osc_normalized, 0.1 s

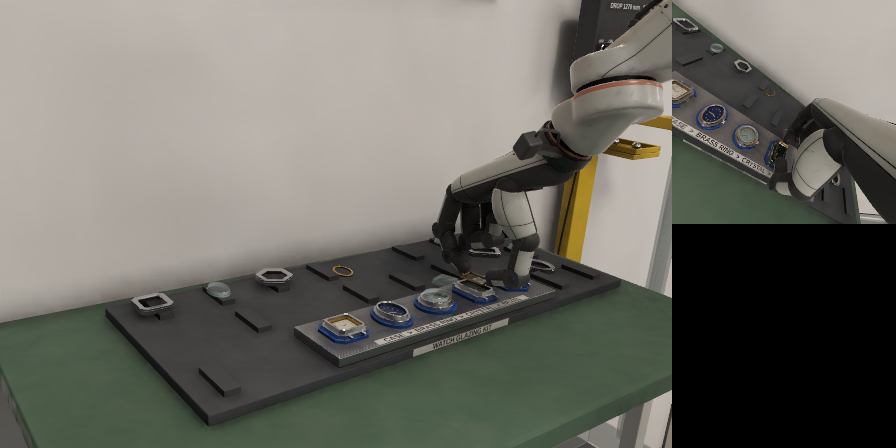R 505 339 44, 0 0 -100, 94 34 0, 17, tips 25 39 154, 25 91 156, 9 63 89, -14 60 80, -31 59 73. Base. Camera -233 758 370, 91 -28 -30, -28 -96 5

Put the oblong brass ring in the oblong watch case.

[0.000, 0.000, -0.012, 0.000, 0.000, 0.000, 0.98, 0.000, 0.000, 0.000, 0.000, 0.000, 0.000, 0.000, 0.000, 0.000, 0.000, 0.000, 0.000, 0.000, 0.000, 0.000, 0.000, 0.000, 0.000]
